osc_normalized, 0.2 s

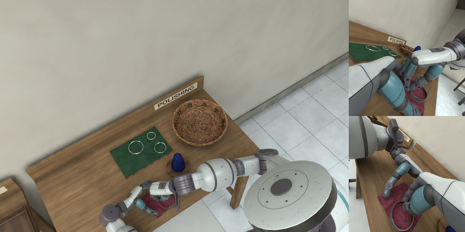R 559 133 21, 3 2 -100, 85 53 4, 0, tips 21 48 153, 29 68 154, 6 64 154. L 568 147 20, -53 -66 -53, -73 67 -11, 119, tips 25 10 151, 30 -130 153, 7 -130 155. Base. Camera -5 421 1619, 46 -34 -82, -63 -78 -4

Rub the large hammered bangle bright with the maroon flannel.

[0.000, 0.000, 0.000, 0.000, 0.000, 0.000, 0.99, 0.000, 0.000, 0.000, 0.002, 0.008, 0.002, 0.004, 0.006, 0.002, 0.000, 0.000, 0.000, 0.000, 0.000, 0.000, -0.96, 0.000, 0.000, 0.000, 0.000, 0.000, 0.000, 0.000, 0.000, 0.000, 0.000, 0.000, 0.000]
